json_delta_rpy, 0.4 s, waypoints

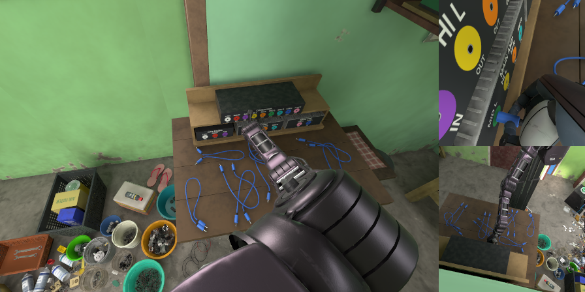R 464 -521 38, 72 -2 -69, -49 -71 -50, 1, tips 13 29 90, 15 47 92, 5 38 52, -8 36 47, -18 35 43. Base. Head -41 54. Camera 104 -51 744, 45 -38 -81, -65 -76 0

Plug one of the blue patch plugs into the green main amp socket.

{"arm": {"position": {"x": 11.0, "y": -3.9, "z": 1.6}, "rotation": {"roll": 0.2, "pitch": 0.2, "yaw": 0.1}, "grip": 0.00, "thumb": {"thumb_x": 5.4, "thumb_y": 23.6, "thumb_z": -15.5}, "index": {"index_x": 6.1, "index_y": -23.1, "index_z": -19.2}, "middle": {"middle_x": 0.0, "middle_y": 0.0, "middle_z": -0.1}, "ring": {"ring_x": -0.2, "ring_y": -1.3, "ring_z": 1.1}, "little": {"little_x": 0.6, "little_y": -0.9, "little_z": 0.9}}, "base": {"forward": -0.2, "left": 0.1, "turn_left": 0.0}, "head": {"pan": 0.1, "tilt": 0.0}}
